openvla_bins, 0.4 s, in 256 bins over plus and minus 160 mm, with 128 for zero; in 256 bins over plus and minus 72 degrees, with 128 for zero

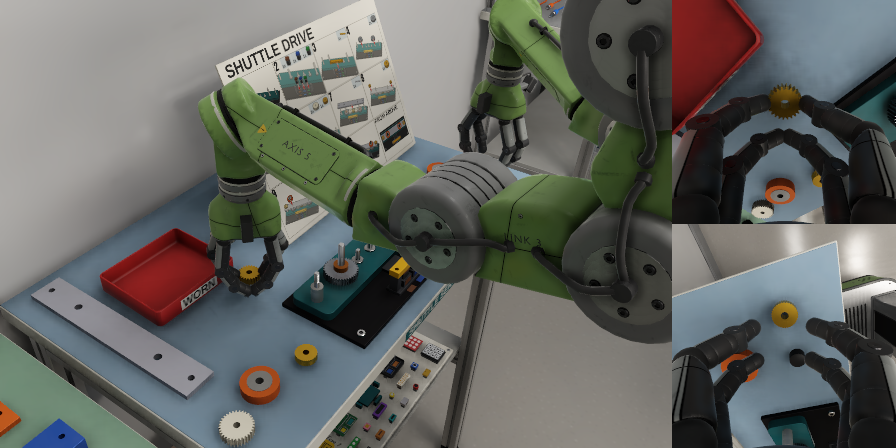R 281 -125 1185, -2 80 59, 64 47 -61, 40, tips 18 -28 146, 18 28 147, -18 28 147, -18 -28 147. L -121 78 908, -2 80 60, 98 -9 16, 23, tips 18 20 146, 18 -19 146, -18 -5 146, -18 6 146. Base. Camera 1530, 2 -80 -59

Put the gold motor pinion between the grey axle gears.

128 128 128 128 128 128 81 128 128 128 128 128 128 128 128 128 128 128 128 189 83 129 128 120 122 17 128 128 128 128 128 128 128 128 128 128 128 128 128 128 128
